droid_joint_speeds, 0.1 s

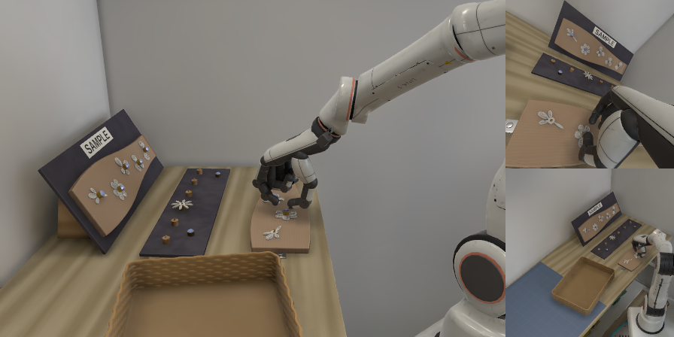R joints 96 -9 129 29 37 -69, 101 -474 36, 1 -2 -100, 43 -90 2, 8, tips 24 45 155, 25 88 157, 9 61 103, -14 59 90, -31 57 80. Torso joints 321. Base. Camera 699 259 482, -54 -77 -35, -82 58 -1

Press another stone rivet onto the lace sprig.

[-0.36, 0.13, -0.25, -0.13, 0.13, 0.07, 0.94, 0.000, 0.000, 0.000, 0.000, 0.000, 0.000, 0.000, 0.000, 0.000, 0.000, 0.000, 0.000, 0.000, 0.000, 0.000, 0.000, 0.000, 0.000, 0.00]
